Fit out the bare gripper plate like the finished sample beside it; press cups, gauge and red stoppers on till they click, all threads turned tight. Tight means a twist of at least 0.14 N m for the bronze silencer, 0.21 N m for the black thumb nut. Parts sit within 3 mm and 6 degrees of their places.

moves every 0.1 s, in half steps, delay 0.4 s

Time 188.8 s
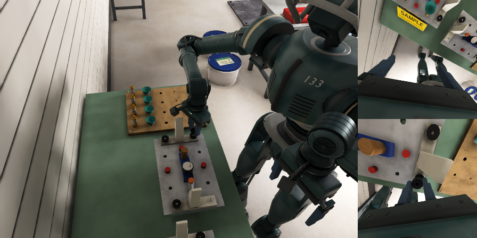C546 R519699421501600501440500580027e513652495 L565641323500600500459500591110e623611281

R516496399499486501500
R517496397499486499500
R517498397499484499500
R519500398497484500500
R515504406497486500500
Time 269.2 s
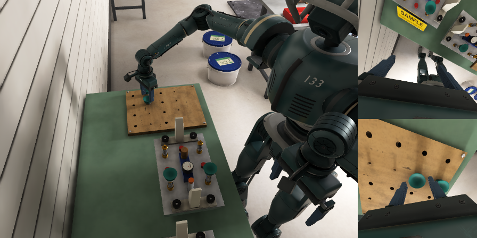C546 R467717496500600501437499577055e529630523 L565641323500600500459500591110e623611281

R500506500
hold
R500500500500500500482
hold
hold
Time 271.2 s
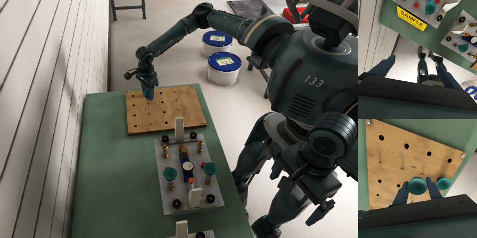C546 R469710490500600501437499577044e530629524 L565641323500600500459500591110e623611281

R526472405e463504464
R526472405
R526470402
R525470404
R526470405
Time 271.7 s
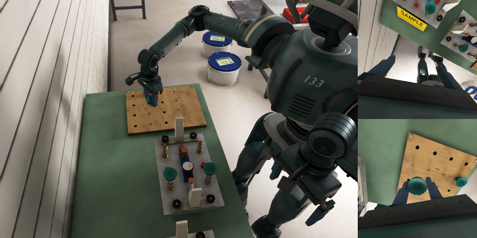C546 R475698464500600501437499577044e524630519 L565641323500600500459500591110e623611281

R526470405
R526470402499500499500
R526472402
R525474404e466496421
R525478409e472492424
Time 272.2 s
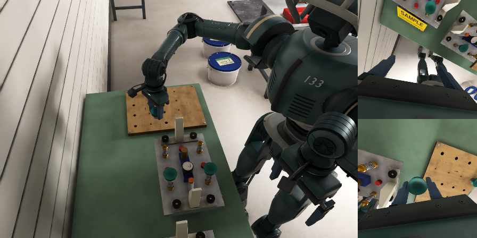C546 R483690435500600501437499577044e510632501 L565641323500600500459500591110e623611281

R521486422
R513506450
R506524478
R503520494
hold
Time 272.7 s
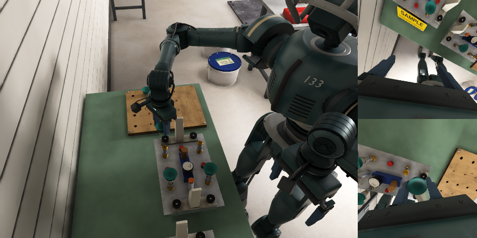C546 R490683409501600501437500577044e501632480 L565641323500600500459500591110e623611281

hold
hold
hold
hold
hold
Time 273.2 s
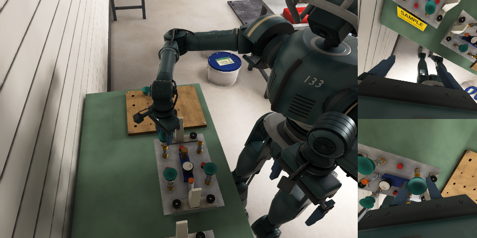C546 R491686404501600500437500577044e501633477 L565641323500600500459500591110e623611281

R499508501501500501500
R499516501502500504500
R500520500
R500518500
R500518500
R500516500
R500516500
R500516500
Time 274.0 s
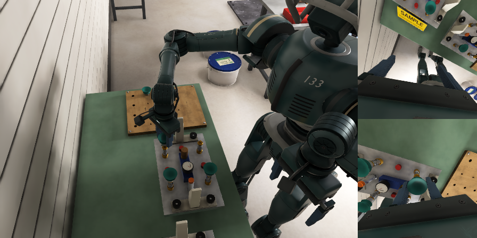C546 R491689404499600501437498577044e501634477 L565641323500600500459500591110e623611281

R500512500
hold
hold
R500516500
R500524500
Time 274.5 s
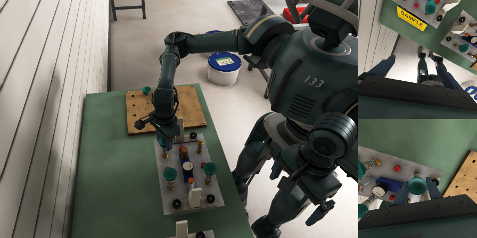C546 R491693404499600501437498577044e502636477 L565641323499600500459500591110e623611281

R501526501500500500500
hold
R500514503
R500506503
R500504503
hold
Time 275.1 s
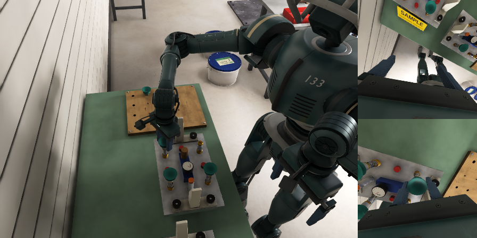C546 R491693404498600501437498577044e502637477 L566641323499600500459500591110e623611281

hold
hold
R501504501501500499511
hold
hold
hold
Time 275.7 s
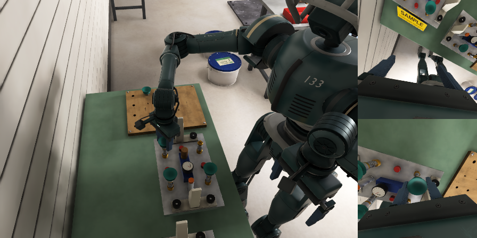C546 R491693404498600501437498577044e502637478 L565641323499600500459500591110e623611281

hold
hold
R500472500
R497444503
R495428517
R490424534
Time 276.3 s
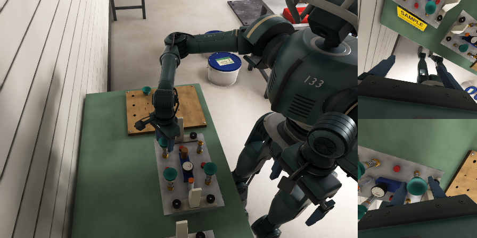C546 R491694404499600501437498577055e502637477 L565641323500600500459500591110e623611281

R485438562
R479458583
R477476595
R475484599
R475492596
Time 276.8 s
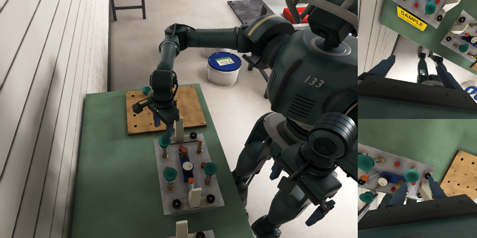C546 R489676412499600501437498577055e502629485 L565641323500600500459500591110e623611281

R475496596
R477502598
R475508599
R475516596
R475522593
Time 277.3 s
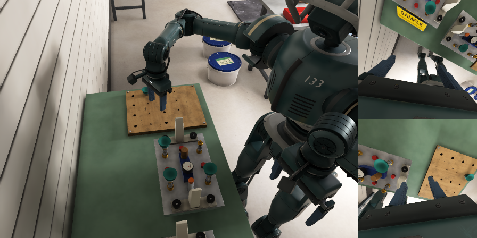C546 R483672436499600501437499577055e510627503 L565641323500600500459500591110e623611281

R475528593
R476536592501500499500
R476542589
R476546586
R479550586
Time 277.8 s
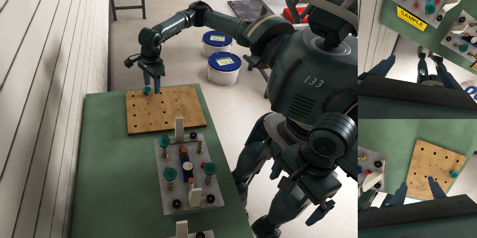C546 R476677466499600501436499577055e526625522 L565641323500600500459500591110e623611281

R480554585500502500500
R479556583
R477558582
R479562578500500500500
R482566570
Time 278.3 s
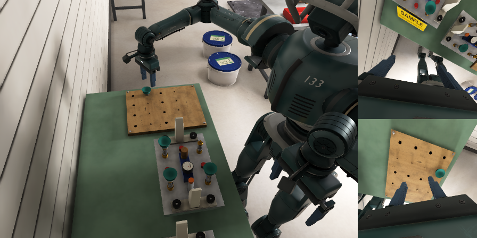C546 R470690491500600501437499577055e534624527 L565641323499600500459500591110e623611281

R487570553
R492570536
R494558519e484510488
R499540504
R499518499
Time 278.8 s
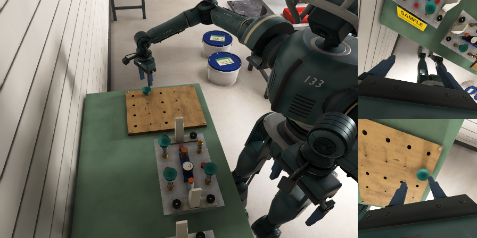C546 R465708511501600501437500578055e533627527 L565641323499600500459500591110e623611281

hold
R500500500
hold
hold
R499512499
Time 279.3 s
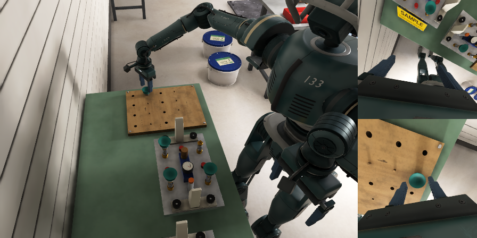C546 R465717513500600501437499578055e531629525 L565641323500600500459500591110e623611281

R497526500
R500530500
R500528500
R500518500
hold
hold
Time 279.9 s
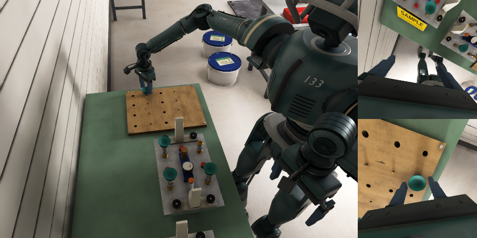C546 R465722513500600501437499578055e529631524 L565641323500600500459500591110e623611281

R500500500500500500482
hold
hold
hold
hold
